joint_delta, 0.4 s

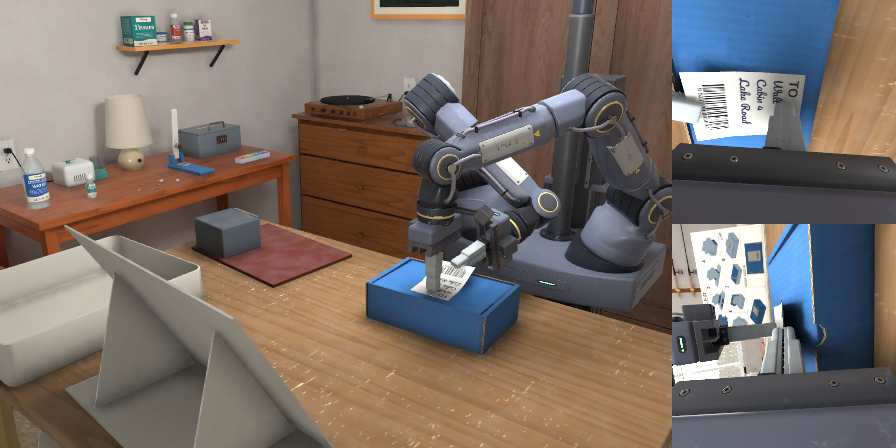R joints -21 58 34 116 61 -99 -138, 481 -2 95, 90 -30 -32, -34 -2 -94, 0. L joints -25 56 0 58 -19 76 -56, 575 -1 91, 0 0 -100, 100 5 0, 0. Torso joints 463. Base. Camera 1479 532 570, -72 -61 -33, -64 77 -1

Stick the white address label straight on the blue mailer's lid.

R501500500500500501499500 L503503499514499482502501 B500500500
